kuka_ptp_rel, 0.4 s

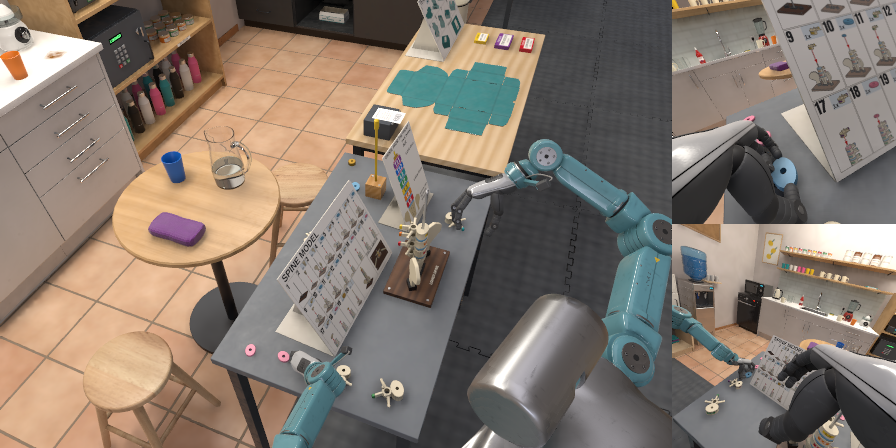R joints 126 72 -91 90 131 -76 -5, 492 -309 1119, -20 43 -88, 82 57 9, 55, tips 15 12 124, 23 81 125, 6 81 125. L joints 75 25 -93 80 23 -51 114, 640 81 721, 17 -40 -90, -92 -39 0, 25, tips 16 -19 106, 17 -75 107, 6 -44 71. Torso joints 220. Base. Camera 18 440 1988, 57 -42 -71, -62 -78 -4

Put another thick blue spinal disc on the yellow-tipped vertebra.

R: GRIP(54.9)
L: PTP_REL {A1 2.91, A2 1.25, A3 -1.08, A4 3.15, A5 2.37, A6 -1.62, A7 0.03}
L: GRIP(10.0)
L: SET_middle({middle_x 0.0, middle_y -0.1, middle_z -3.3})
